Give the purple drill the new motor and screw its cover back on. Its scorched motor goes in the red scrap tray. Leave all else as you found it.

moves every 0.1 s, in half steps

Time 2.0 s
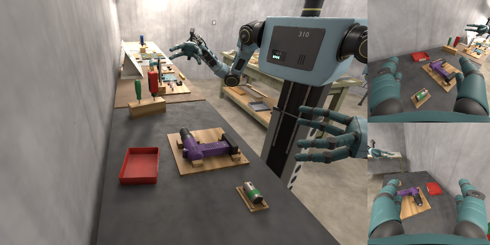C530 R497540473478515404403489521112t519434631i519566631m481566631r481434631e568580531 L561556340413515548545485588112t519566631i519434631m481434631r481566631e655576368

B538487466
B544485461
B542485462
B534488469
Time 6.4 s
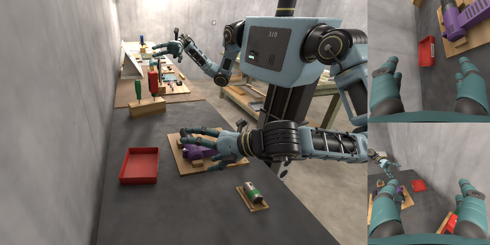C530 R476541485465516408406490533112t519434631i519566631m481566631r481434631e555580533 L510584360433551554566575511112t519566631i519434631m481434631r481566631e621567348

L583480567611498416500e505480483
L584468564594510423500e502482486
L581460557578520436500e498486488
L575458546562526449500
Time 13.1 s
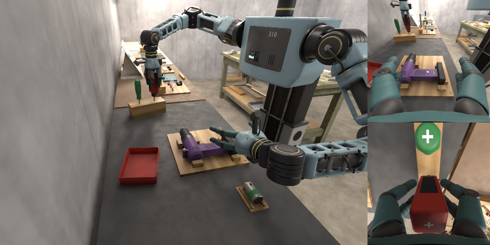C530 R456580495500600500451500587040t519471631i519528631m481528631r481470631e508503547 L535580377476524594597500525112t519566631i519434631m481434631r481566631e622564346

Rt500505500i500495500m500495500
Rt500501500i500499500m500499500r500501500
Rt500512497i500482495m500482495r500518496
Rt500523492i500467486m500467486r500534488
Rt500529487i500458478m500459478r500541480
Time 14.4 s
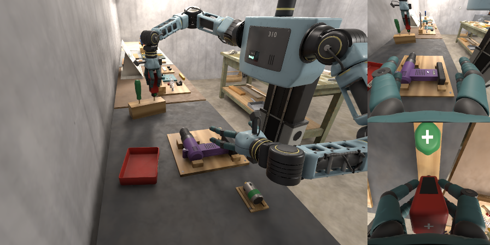C530 R456580495500600500451500587034t518475630i519525631m481525631r481474631e508503547 L535580377476524594597500525112t519566631i519434631m481434631r481566631e622564346

R502440500
R504418499t500520493i500468486m500468486r500530488
R504414499t500523492i500464483m500464483r500534485 L504498501500500502500
R504410499t500525490i500461480m500461480r500538482
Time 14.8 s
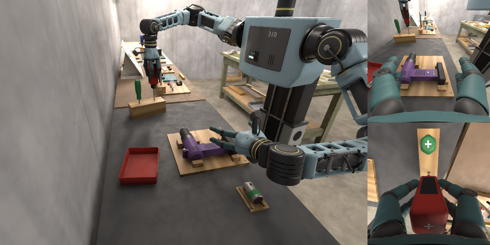C530 R456566495500600500451500587034t519475630i519525631m481525631r481474631e510501548 L535580377475524594597500525112t519566631i519434631m481434631r481566631e622564346

R507412495500498500500t500526489i500459478m500459478r500539480
R527430467502486500500 L502500500
R551452434502474500500
R570466411500464500500
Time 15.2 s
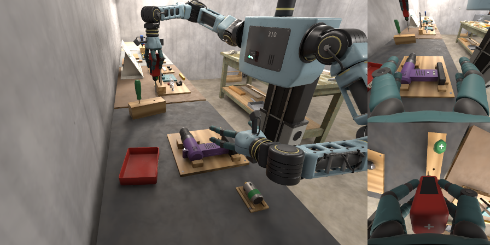C530 R461555487500600500442500582033t519475630i519525631m481525631r481474630e510496547 L535580377475524594597500525112t519566631i519434631m481434631r481566631e622564346

R576470403500462500500e486470466
R576470403500462498500
R576472403500462498500
R576472403498462498500
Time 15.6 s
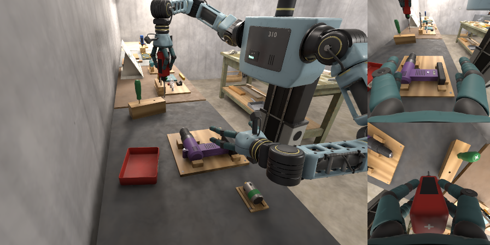C530 R474550470500600501425499566033t519475630i519525631m481525631r481474630e508490539 L535580377475524594597500525112t519566631i519434631m481434631r481566631e622565346

R576472403498462498500
R576470403498462498500e484464434
R576470403500462500500e485466427
R576472403498462500500
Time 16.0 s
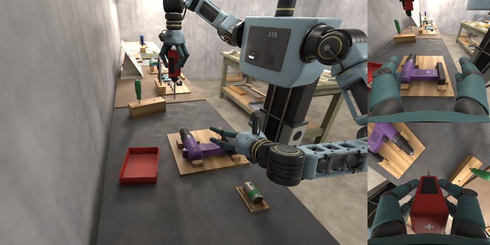C530 R487545452499600501411499546033t519475630i519525631m481525631r481474630e505482528 L535580377475524594597500525112t519566631i519434631m481434631r481566631e622565346

R575472406498462498500
R574476410498464498500e490478419
R570482415500464498500e460530422
R559490429500470498500e425608430
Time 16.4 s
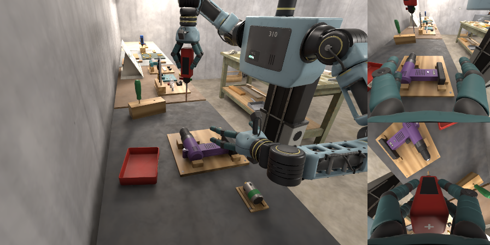C530 R502541434499600502402499522033t519475630i519525631m481525631r481474630e499485510 L535580376475524594597500525112t519566631i519434631m481434631r481566631e622564346

R533496458e431618455
R508498486496496499500e462578480
R500498502
hold
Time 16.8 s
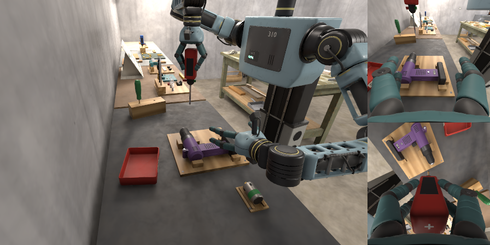C530 R502541432500600500402500520033t519475630i519525631m481525631r481474630e494494508 L534580377475524594597500525112t519566631i519434631m481434631r481566631e622564346

hold
hold
hold
hold
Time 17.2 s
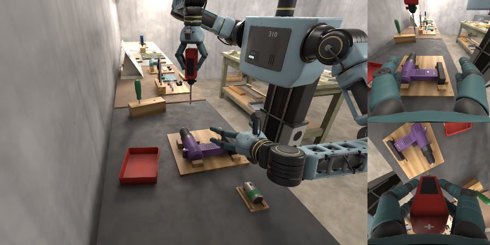C530 R503541432500600500402500520033t519475630i519525631m481525631r481474630e494494508 L535580376475524594597500525112t519566631i519434631m481434631r481566631e622564346

hold
Rt499525491m501459478r501539480
R503498506
hold
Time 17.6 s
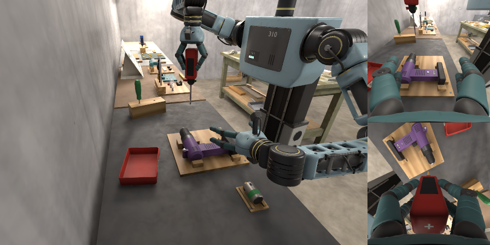C530 R503541432500600500402500520034t519475630i519525631m481525631r481474630e494494508 L535580377475524594597500525112t519566631i519434631m481434631r481566631e622564346

R501498506
hold
hold
hold
R499496506500502500500
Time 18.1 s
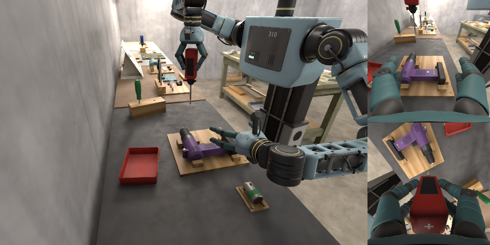C530 R503541432500600500402500520034t519475630i519525631m481525631r481474630e494494508 L535580377475524594597500525112t519566631i519434631m481434631r481566631e622564346

hold
R508496499500500500500
hold
hold
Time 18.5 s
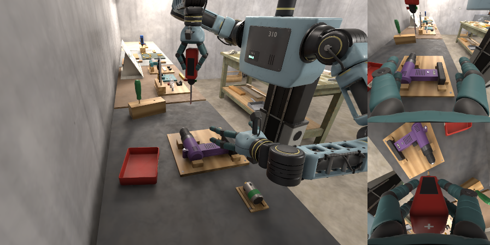C530 R503541432500600500402500521034t519475630i519525631m481525631r481474630e494494508 L535580377475524594597500525112t519566631i519434631m481434631r481566631e622564346

R504498499
hold
hold
hold
R493496542e511486541
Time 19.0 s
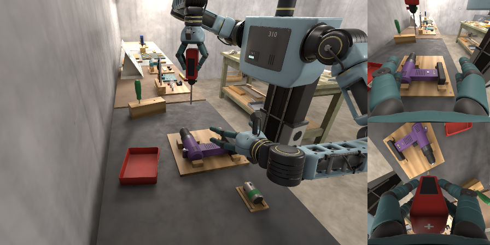C530 R503541432500600500402500521034t519475630i519525631m481525631r481474630e494494507 L535580377475524594597500525112t519566631i519434631m481434631r481566631e622564346

R484496580e525474583
R478494607e537468609
R477494614e546472610
R477496614e551484605
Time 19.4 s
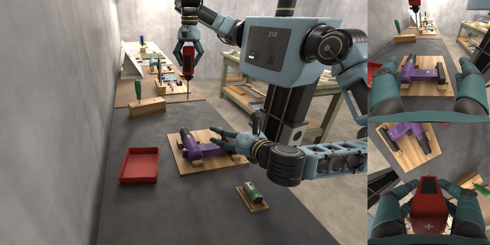C530 R500541448500600500402500521034t519475630i519525631m481525631r481474630e500489524 L535580377475524594597500525112t519566631i519434631m481434631r481566631e622564346

R477496610e548506601
R477496610e543532596
R477496610
R477496612
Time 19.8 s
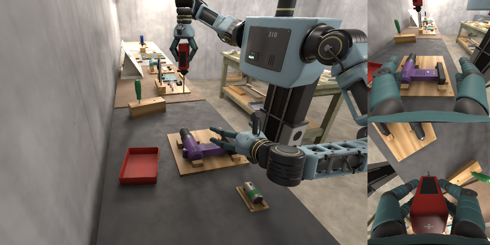C530 R495541467500600499402500521034t519475630i519525631m481525631r481474630e508494543 L535580377475524594597500525112t519566631i519434631m481434631r481566631e622565346

R478496605
R486498573
hold
hold
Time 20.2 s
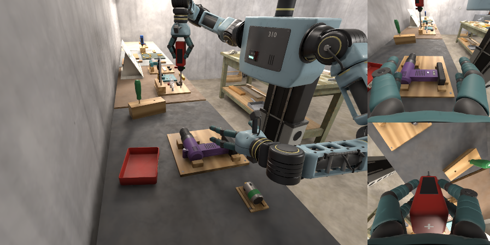C530 R492541481500600499402500521034t519475630i519525631m481525631r481474630e514502553 L535579377475524594597500525112t519566631i519434631m481434631r481566631e622565346

hold
hold
hold
hold
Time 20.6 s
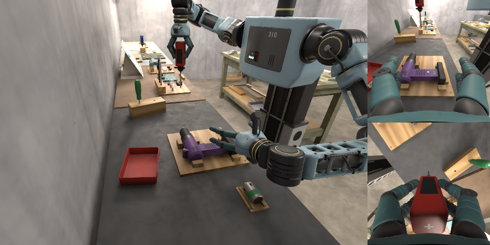C530 R492541481500600500402500521034t519475630i519525631m481525631r481474630e514502552 L535580377475524594597500525112t519566631i519434631m481434631r481566631e622565346

R500504524485504505500
R498512545471510509500
R498518559461512511500
R499520563459512511500i501460478m501459477r501539480
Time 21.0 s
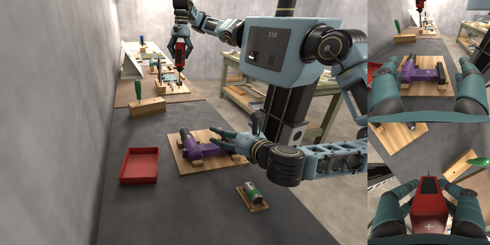C530 R491543487496599486403499525034t519475630i519525631m481525631r481474630e522514561 L535580377475524594597500525112t519566631i519434631m481434631r481566631e622565346

R497520562459512511500e596624540
R496520560461514511500e604620526
R498520559461514511500
R498520559461514511500
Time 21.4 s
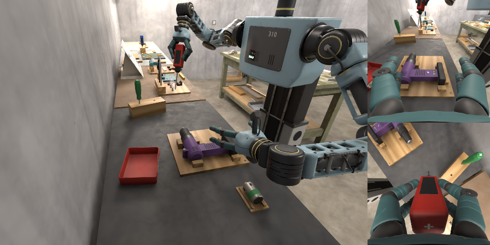C530 R490547497487591462406500533033t519475630i519525631m481525631r481474630e541537567 L535580377475524594597500525112t519566631i519434631m481434631r481566631e622565346

R498522559461514511500
R498522559461514511500
R497522553463512511500
R497522541465508510500
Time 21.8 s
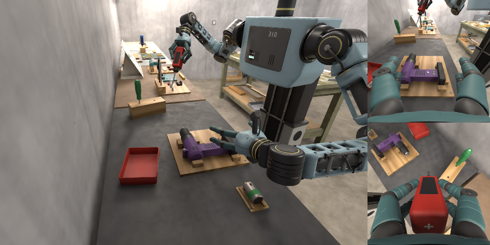C530 R489551507477578442408503540033t519475630i519525631m481525631r481474630e558554561 L535580377475524594597500525112t519566631i519434631m481434631r481566631e622565346

R493520519469504509500i501460478m501459477r501540479
R491518497473498507500
R489516470479492506500
R484516446485486505500
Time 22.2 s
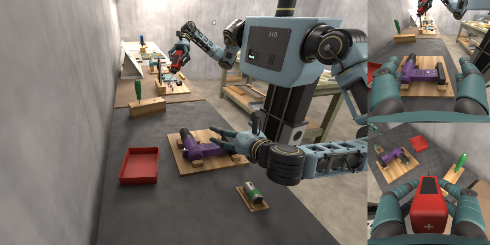C530 R487555508474565429408506539033t519475630i519525631m481525631r481474630e564561556 L535580377475524594597500525112t519566631i519434631m481434631r481566631e622565346

R482514420491478506500
R480512400495472505500
R480510386497470505500e428474517
R479510380499468506500e414464519
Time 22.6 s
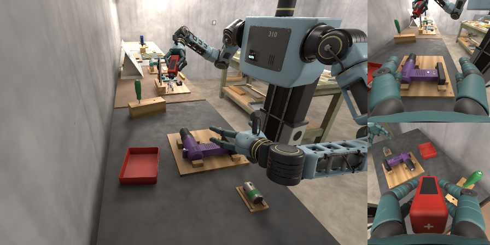C530 R483558491484561422403505524033t519475630i519525631m481525631r481474630e555560557 L535580377475524594597500525112t519566631i519434631m481434631r481566631e622565346

R481508378499468506500
R481508378499468506500
R487506378501470504500
R493506381503472506500
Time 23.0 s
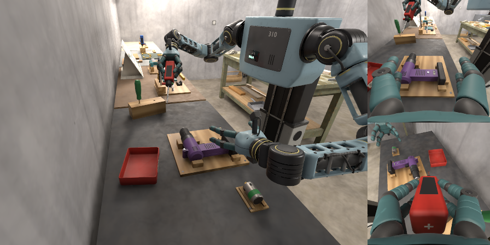C530 R479560468498560420400502504033t519475630i519525631m481525631r481474630e535551559 L535580377475524594597500525112t519566631i519434631m481434631r481566631e622564346

R505504389509476506500e394444472
R515500398515478505500e403486446
R531494401521482506500e411518422
R548490402526484508500e416528405
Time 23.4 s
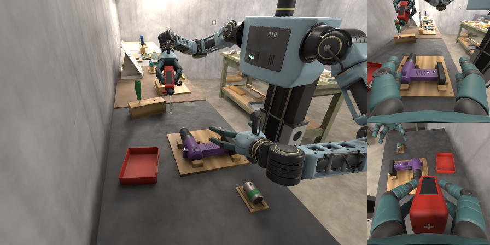C530 R481561448508567426401500489033t519475630i519525631m481525631r481474630e517546550 L535580377475524594597500525112t519566631i519434631m481434631r481566631e622564346

R567486405532488509500e421524394
R578482411538492510500e422516380
R584480414540494509500
R586480414542494509500
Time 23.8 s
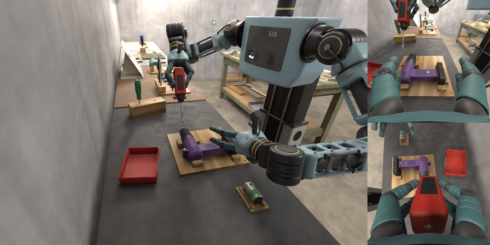C530 R494559432508582443402498482033t519475630i519525631m481525631r481474630e503549529 L535580377475524594597500525112t519566631i519434631m481434631r481566631e622564346

R588480413542494509500
R589480415542494509500e453452334
R591480415540494509500e464420342
R591480415540494509500e479396347
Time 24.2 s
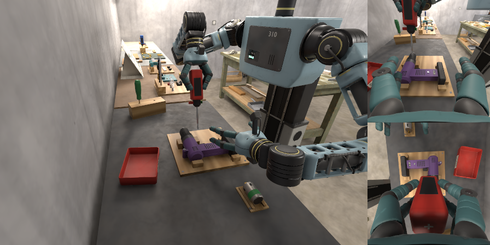C530 R509557416505595468402498478033t519475630i519525631m481525631r481474630e493541500 L535580377475524594597500525112t519566631i519434631m481434631r481566631e622564346

R589482417540494509500e500378350
R587484420540494509500e522374358
R577496430536494508500e539390377 Le498502500
R561510443527496505500e544416405
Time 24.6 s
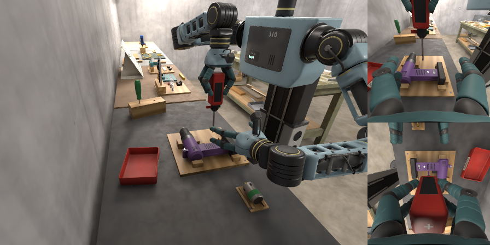C530 R525555402500600494403498474033t519475630i519525631m481525631r481474630e496520473 L535580376475524594597500525112t519566631i519434631m481434631r481566631e622564346

R537534467514498502500t500524492i501460478m501459477r501540479e531466444
R516552487e512506478
R504544501e501518496
hold
